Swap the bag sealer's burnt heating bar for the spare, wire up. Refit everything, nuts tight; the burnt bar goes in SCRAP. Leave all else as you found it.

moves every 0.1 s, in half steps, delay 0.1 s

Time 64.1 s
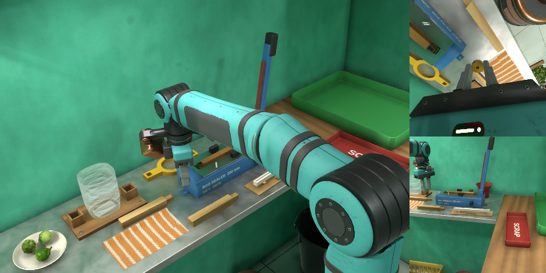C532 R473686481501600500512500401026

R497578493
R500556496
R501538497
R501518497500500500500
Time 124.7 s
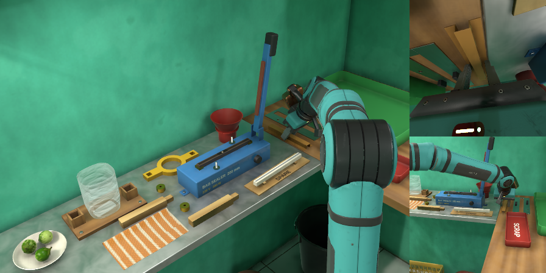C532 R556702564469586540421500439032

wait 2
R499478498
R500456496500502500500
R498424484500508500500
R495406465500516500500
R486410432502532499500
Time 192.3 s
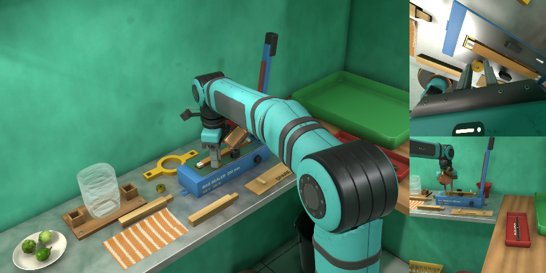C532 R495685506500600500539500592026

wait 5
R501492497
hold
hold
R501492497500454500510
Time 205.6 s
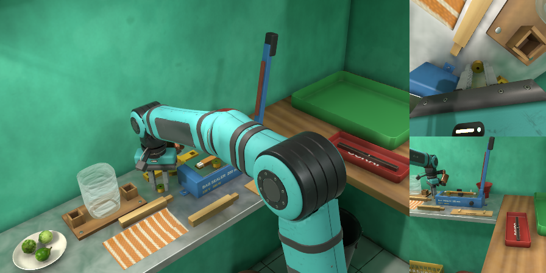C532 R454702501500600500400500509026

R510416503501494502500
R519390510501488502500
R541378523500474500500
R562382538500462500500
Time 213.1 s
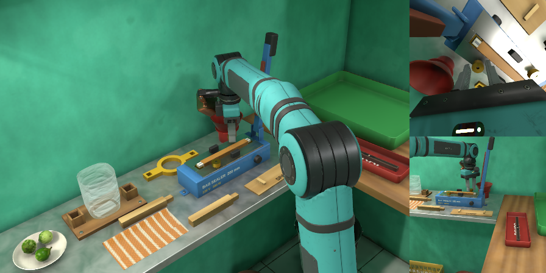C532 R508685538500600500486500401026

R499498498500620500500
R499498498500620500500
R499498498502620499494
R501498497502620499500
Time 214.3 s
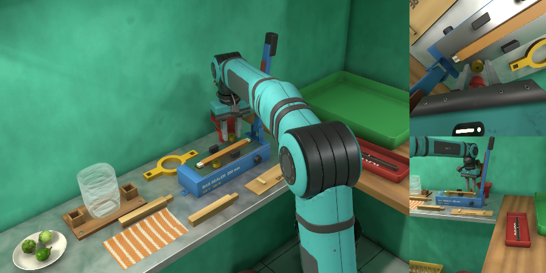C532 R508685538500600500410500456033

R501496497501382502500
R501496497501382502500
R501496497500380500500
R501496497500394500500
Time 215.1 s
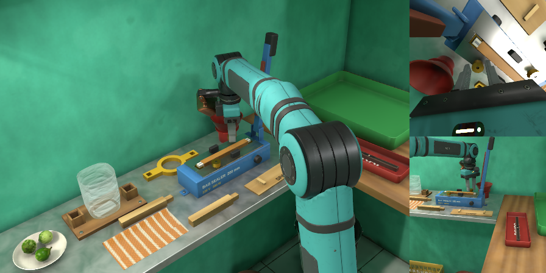C532 R508684538500600500487500401026

R499498498500616500500
R499498498500616500493
R499498498500614500504
R499498498500614500500
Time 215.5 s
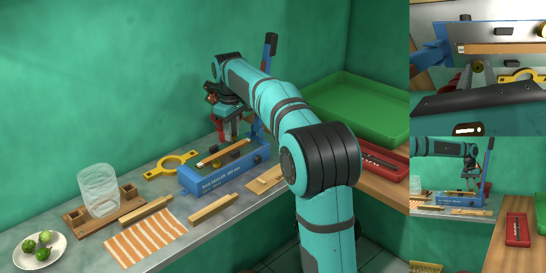C532 R508685538500600500423500437026

R499498498500614500500
R499498498502608499500
R501498497502574499500
hold
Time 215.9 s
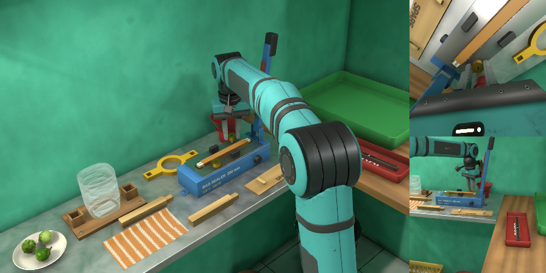C532 R508685538500600500400500503026

R501498497500508500500
hold
hold
R499498498500458500510
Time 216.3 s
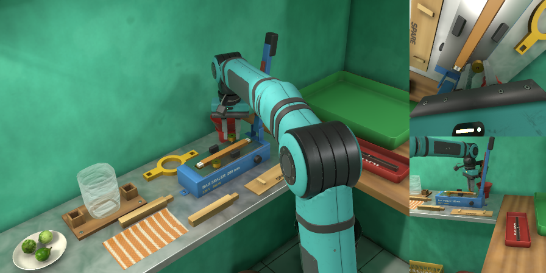C532 R508685538500600500401500511026

R499498498500416500507
R501496497500390500500
R501496497500386500500
R501496497501386502500
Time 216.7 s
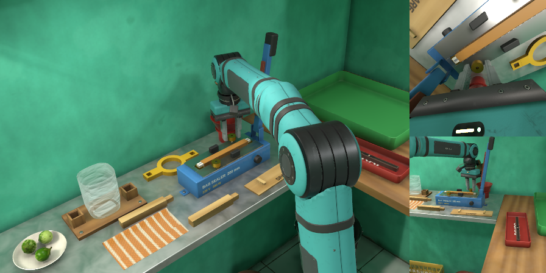C532 R508685538500600500408500460033

R501496497501386502500
R501496497500386500500
R501496497500386500500
R499498498500384500500
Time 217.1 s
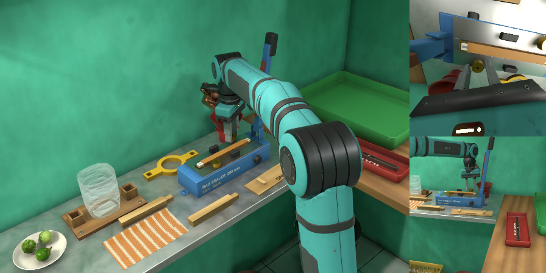C532 R508685538500600500468500405033

R501498497500398500500
R501496497500470500500
R501496497500550500487
R501496497500602500500
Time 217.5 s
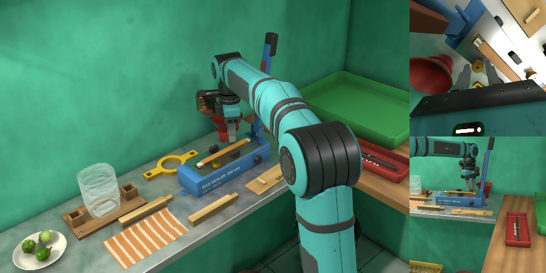C532 R508685538500600500502500400032

R501498497500618500500
R501498497500620500500
R501498497500620500494
R501498497502620499500
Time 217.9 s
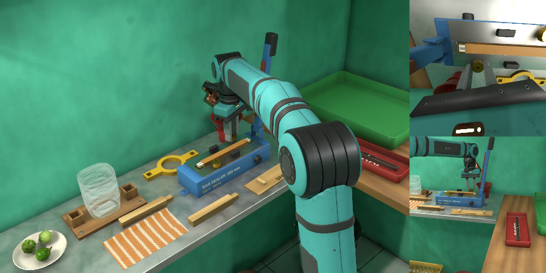C532 R508685538500600500427500432026

R501498497502618499500
R501498497500618500500
R501498497500604500500
R501498497500534500500
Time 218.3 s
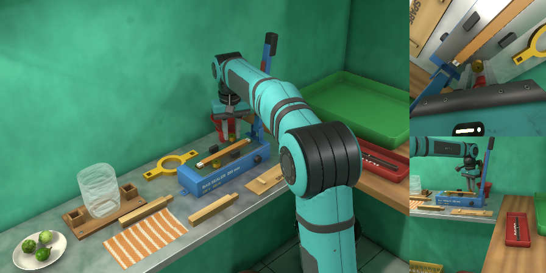C532 R508685538500600500400500500026

R501496497500452500510
R501496497500398500507
R501496497500382500500
R501498497500382500500
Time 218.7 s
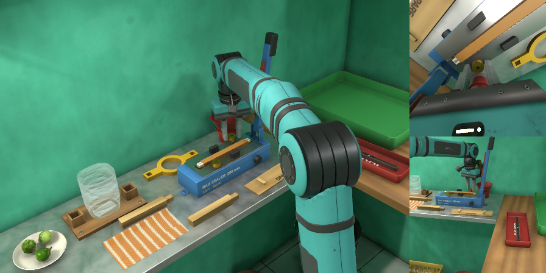C532 R508685538500600500410500456033

R499498498500382500500
R499498498501382502500
R501496497501380502500
R501496497500380500500
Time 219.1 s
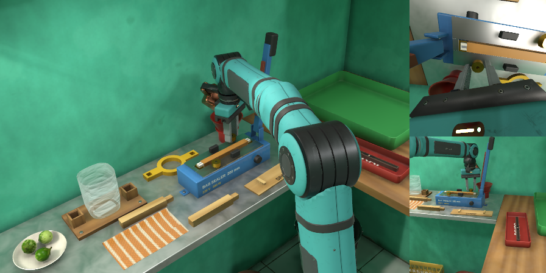C532 R508685539500600500467500406033

R501496497500394500500
R499498498500468500500
R501496497500548500487
R501496497500602500500
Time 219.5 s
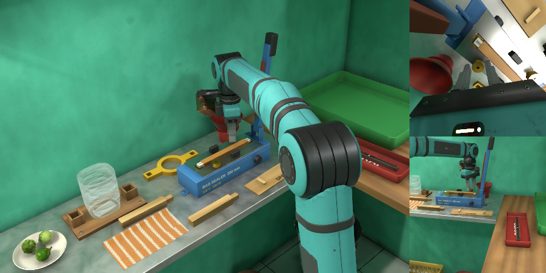C532 R508685538500600500494500400026

R501496497500618500500
R501496497502620499500
R501496497502620499500
R501496497500620500500
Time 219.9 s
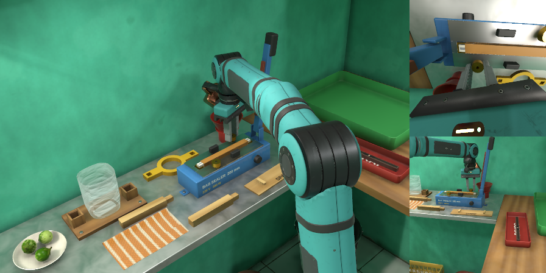C532 R508685538500600500427500432026

R501496497500620500500
R501496497500618500500
R501496497502604499500
R501496497502532499500
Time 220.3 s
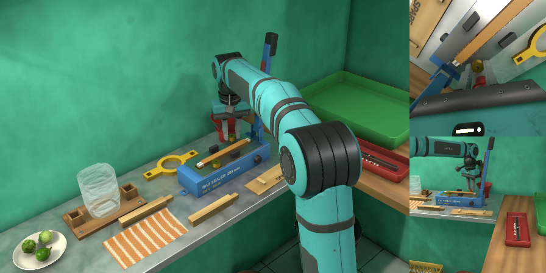C532 R508685538500600500400500493026

R501496497500452500510
R501496497500398500507
R501496497500384500500
R499496498500380500500
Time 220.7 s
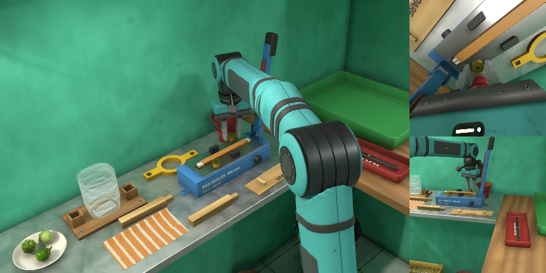C532 R508685538500600500410500456033

R499496498500380500500
R501498497500380500500
R501498497500382500500
R501496497500382500500
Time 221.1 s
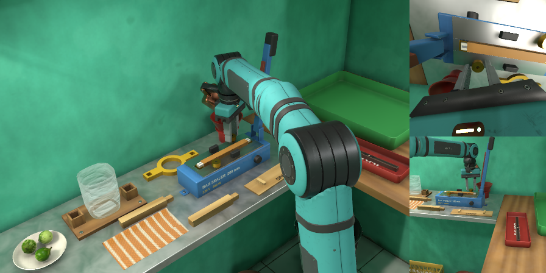C532 R508685538500600500467500406033

R501498497500396500500
R501498497501466502500
R501496497501548502487
R501496497500602500500
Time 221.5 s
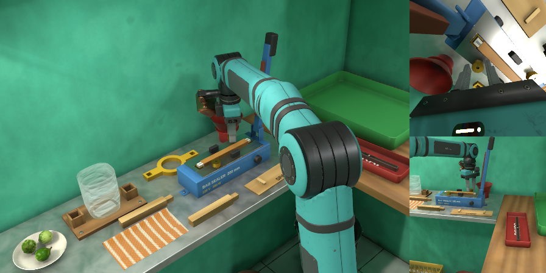C532 R508685538500600500495500400026

R501496497500618500500
R499496498500620500500
R499496498500620500494
R499496498500620500500
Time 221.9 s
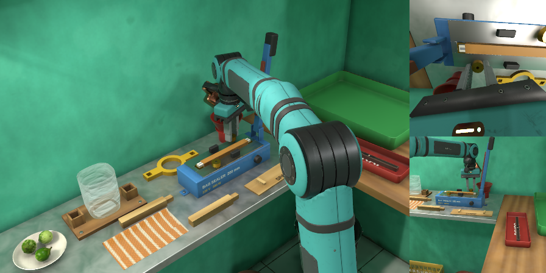C532 R508685538500600500434500425026

R501496497500620500500
R501496497502618499500
R501496497502604499500
R501496497500534500500
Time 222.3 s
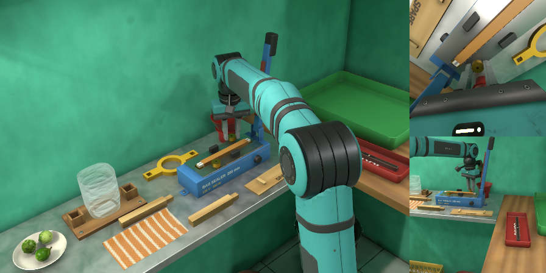C532 R508685538500600500400500500026

R501496497500456500510
R501496497500402500507
R501496497500386500500
R499496498500384500500
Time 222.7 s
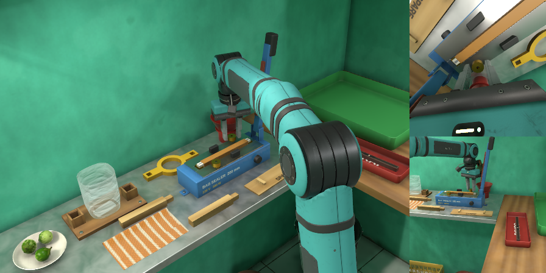C532 R508685538500600500409500458033

R499498498500386500500
R501498497500386500500
R501498497500386500500
R501496497501386502500
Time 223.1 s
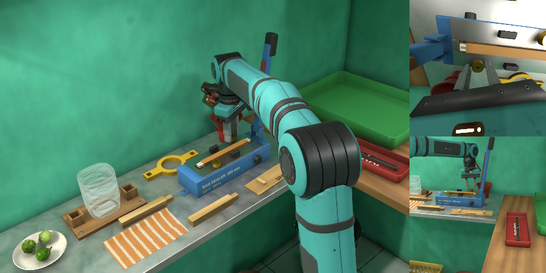C532 R508685538500600500462500407033

R501496497501392502500
R501496497500426500500
hold
hold
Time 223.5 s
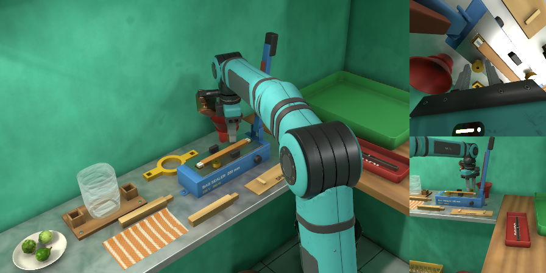C532 R508685538500600500512500401033

hold
R501496497500542500487
R501496497500582500500
R501498497500610500500
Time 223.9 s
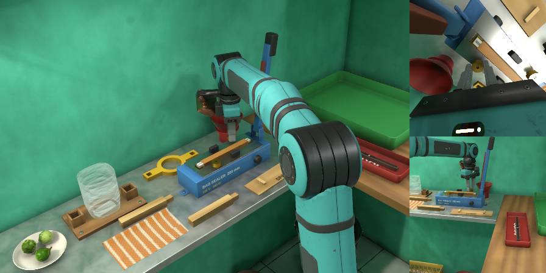C532 R508685538500600500498500400026

R501498497501614502500
R501496497500616500494
R501496497500616500500
R501496497500614500500
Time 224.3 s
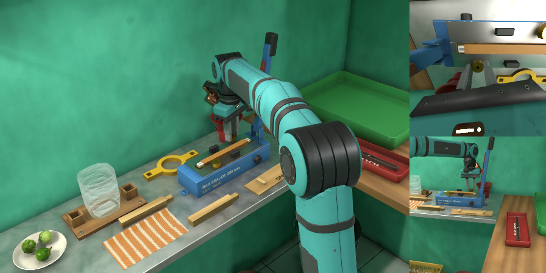C532 R508685538500600500424500435026

R501496497502614499500
R501496497502614499500
R501496497500602500500
R501496497500530500500
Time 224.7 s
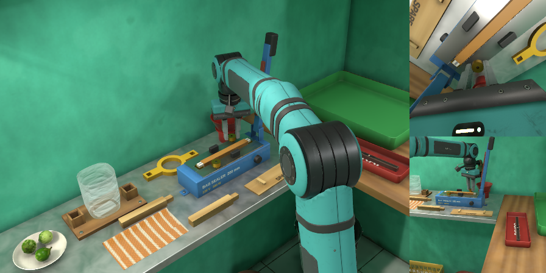C532 R508685538500600500400500501026

R501496497500450500510
R501496497500398500507
R501496497500384500500
R499498498500380500500
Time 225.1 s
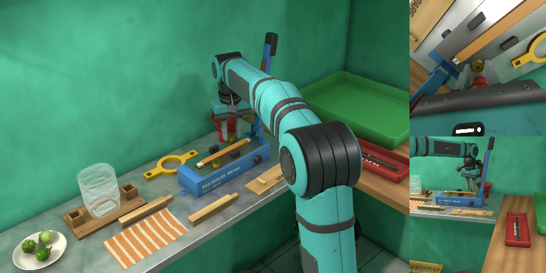C532 R508684538500600500410500456033

R499498498500380500500
R501498497500380500500
R501496497500382500500
R501496497501382502500
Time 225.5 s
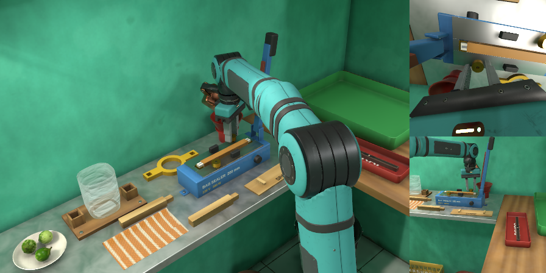C532 R508685538500600500467500406033

R501496497501396502500
R501498497500466500500
R501498497500548500487
R499498498500602500500
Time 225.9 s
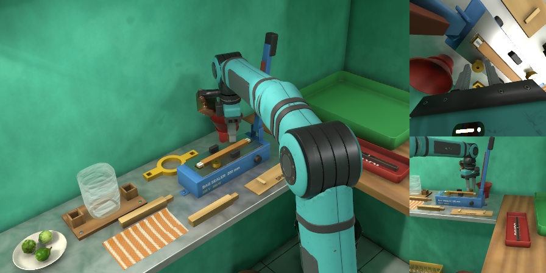C532 R508685538500600500495500400030

R501496497500618500500
R501496497500620500500
R501496497500620500500
R501496497500620500500
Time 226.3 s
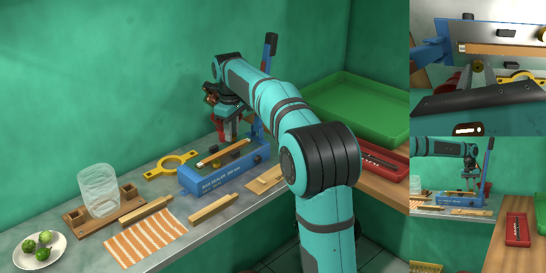C532 R508685538500600500427500432026

R501496497500618500500
R501496497500618500500
R501496497500604500500
R501496497500534500500
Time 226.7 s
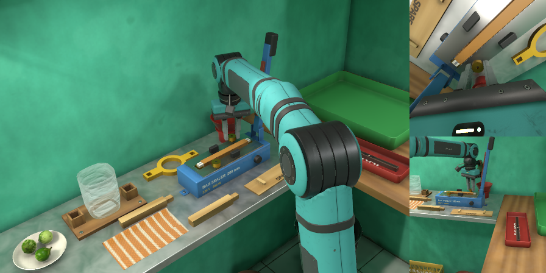C532 R508685538500600500400500500026

R501496497500452500510
R501496497502398499507
R501496497502382499500
R499496498500382500500
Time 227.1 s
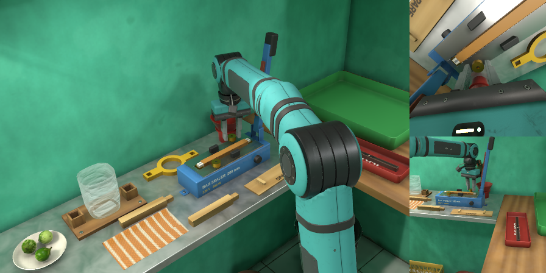C532 R508685538500600500410500456033

R499498498500382500500
R501498497500382500500
R501496497500380500500
R501496497500380500500
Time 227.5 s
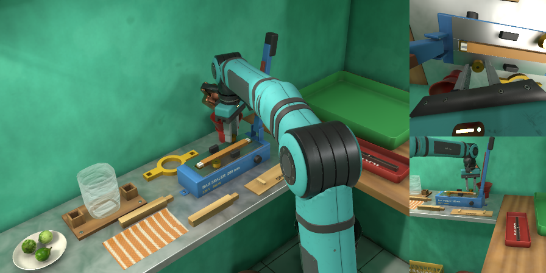C532 R508685538500600500457500409033

R501498497500394500500
R501498497500468500500
R501496497500548500487
R499496498500602500500
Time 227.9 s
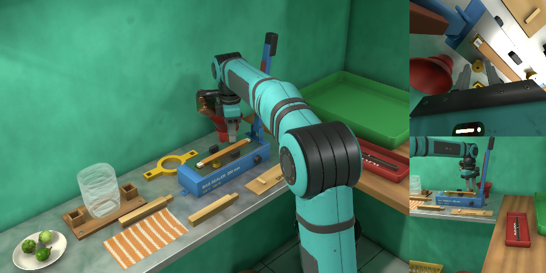C532 R508685539500600500494500400027

R501496497500618500500
R499496498501620502500
R499496498501620502500
R499496498500620500493
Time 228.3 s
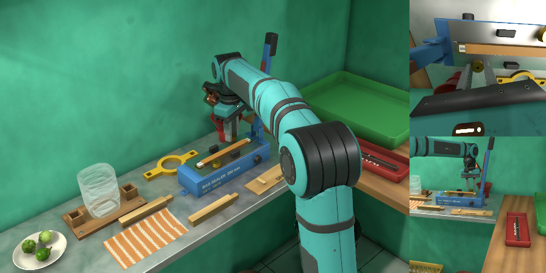C532 R508685538500600500434500425026

R501496497500620500504
R501496497500618500500
R501496497502604499500
R501496497500532500500
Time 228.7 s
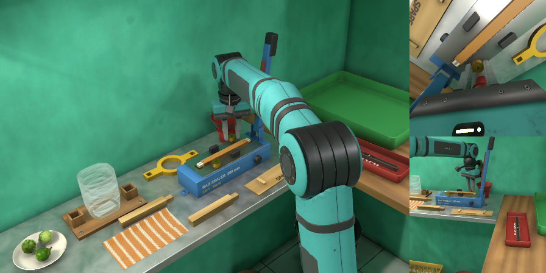C532 R508685538500600500400500493026

R501496497500452500510
R501496497500398500507
R499496498500384500500
R499498498500382500500
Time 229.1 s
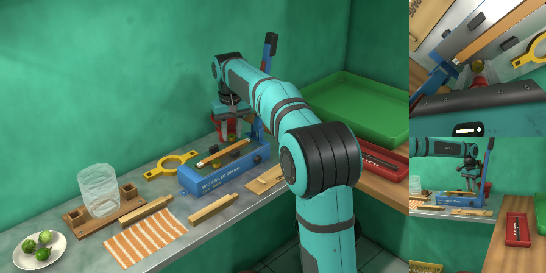C532 R508685538500600500406500465033

R501498497500380500500
R501496497500380500500
R501496497501380502500
R501496497501382502500
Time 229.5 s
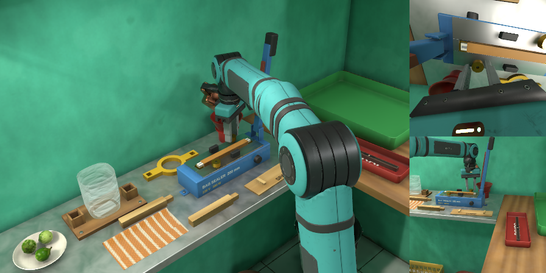C532 R508685538500600500467500406033

R501498497500396500500
R501496497500466500500
R499498498500544500487
R501496497500598500500
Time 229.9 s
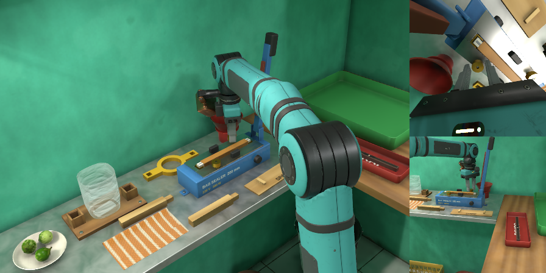C532 R508685538500600500495500400027

R501498497500614500500
R501498497500616500500
R501498497500616500493
R501496497500614500504
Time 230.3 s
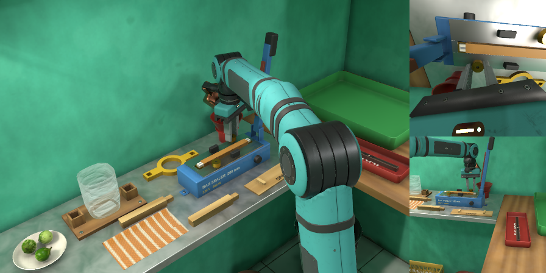C532 R508685538500600500436500423026

R501496497500614500500
R501496497500614500500
R501496497500608500500
R501496497500574500500
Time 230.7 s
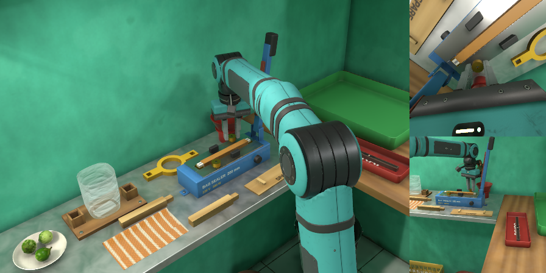C532 R508685538500600500401500487026

hold
R501496497500508500500
hold
hold
R501496497500458500510
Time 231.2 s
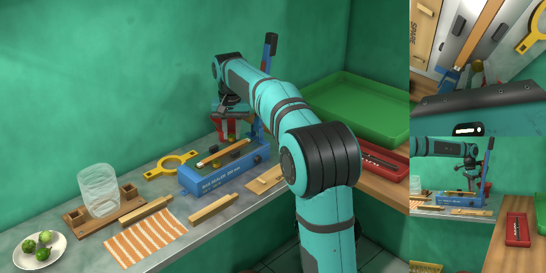C532 R508685538500600500401500510026

R501496497500416500507
R499498498500390500500
R499498498500386500500
R501498497500386500500
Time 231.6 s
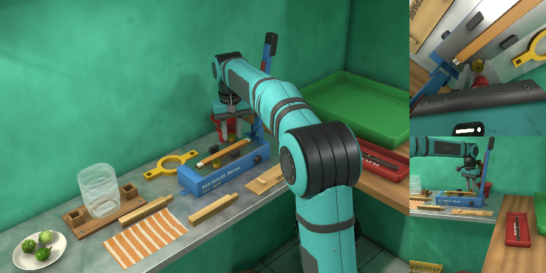C532 R508685539500600500408500460033

R501496497500386500500
R501496497501386502500
R501496497501386502500
R501496497500386500500
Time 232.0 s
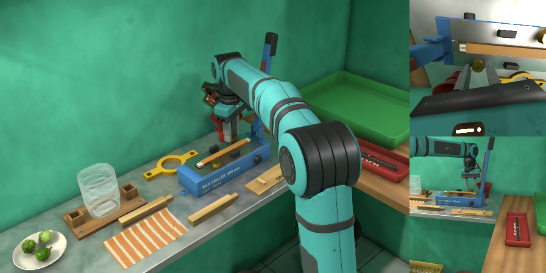C532 R508685539500600500451500413033

R501496497500398500500
R499498498500468500500
R501498497500550500487
R501498497500604500500
